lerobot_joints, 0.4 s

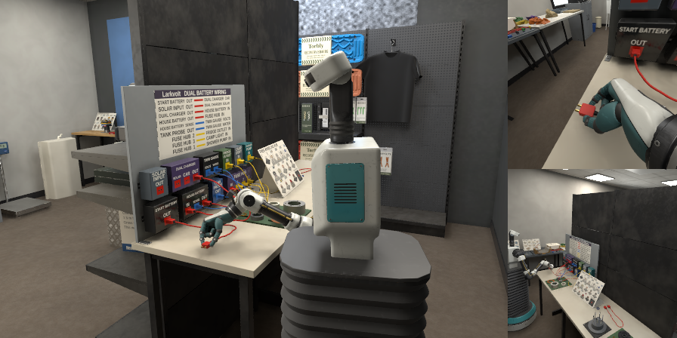R joints 5 24 120 41 -70 39, 482 -212 892, 11 62 -78, 98 -18 -1, 11, tips 16 28 124, 16 64 125, 6 44 67, -10 40 59, -21 40 54. Torso joints 334. Base. Camera 17 1017 1453, 22 -95 -21, -98 -22 -2
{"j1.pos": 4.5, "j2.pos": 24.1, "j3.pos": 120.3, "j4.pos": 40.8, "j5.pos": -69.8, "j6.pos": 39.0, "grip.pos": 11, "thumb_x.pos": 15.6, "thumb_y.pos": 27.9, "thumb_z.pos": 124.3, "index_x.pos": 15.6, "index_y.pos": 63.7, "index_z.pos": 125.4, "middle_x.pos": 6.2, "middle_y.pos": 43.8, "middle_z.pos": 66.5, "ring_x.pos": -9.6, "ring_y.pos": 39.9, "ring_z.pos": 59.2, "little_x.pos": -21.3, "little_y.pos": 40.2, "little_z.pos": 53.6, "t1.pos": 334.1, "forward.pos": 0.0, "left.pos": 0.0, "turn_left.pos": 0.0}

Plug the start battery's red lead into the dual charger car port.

{"j1.pos": 5.0, "j2.pos": 24.7, "j3.pos": 121.0, "j4.pos": 41.2, "j5.pos": -70.6, "j6.pos": 39.9, "grip.pos": 0, "thumb_x.pos": 17.2, "thumb_y.pos": 41.4, "thumb_z.pos": 121.0, "index_x.pos": 17.6, "index_y.pos": 50.4, "index_z.pos": 121.6, "middle_x.pos": 6.2, "middle_y.pos": 44.8, "middle_z.pos": 63.0, "ring_x.pos": -9.6, "ring_y.pos": 41.7, "ring_z.pos": 56.8, "little_x.pos": -21.4, "little_y.pos": 41.5, "little_z.pos": 51.3, "t1.pos": 334.1, "forward.pos": 0.1, "left.pos": 0.0, "turn_left.pos": 0.0}
